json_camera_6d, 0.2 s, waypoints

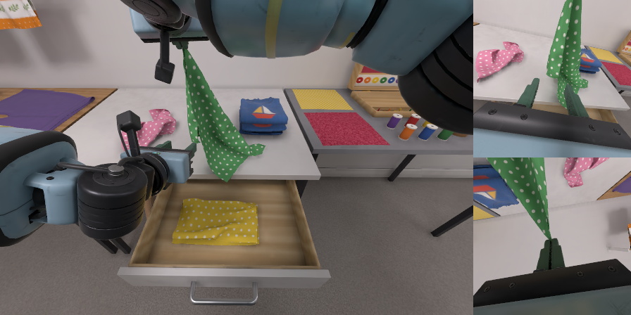R -116 -243 380, -15 -25 96, -99 12 -12, 2. L -131 -24 418, 10 -36 93, 99 8 -8, 50. Base. Head 0 42. Camera 1199, 0 -74 -67
{"right": {"position": [-0.116, -0.243, 0.380], "rotation": [0.082, 0.961, 0.265, -0.985, 0.118, -0.123], "gripper": 0.002}, "left": {"position": [-0.131, -0.024, 0.418], "rotation": [0.050, -0.927, -0.371, 0.993, 0.085, -0.079], "gripper": 0.050}, "base": [0.000, 0.000, 0.000], "head": [0.000, 0.733]}

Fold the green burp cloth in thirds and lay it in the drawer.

{"right": {"position": [-0.115, -0.244, 0.380], "rotation": [0.082, 0.961, 0.266, -0.985, 0.119, -0.123], "gripper": 0.001}, "left": {"position": [-0.131, -0.025, 0.418], "rotation": [0.045, -0.926, -0.375, 0.995, 0.075, -0.067], "gripper": 0.050}, "base": [0.000, 0.000, 0.000], "head": [0.000, 0.732]}
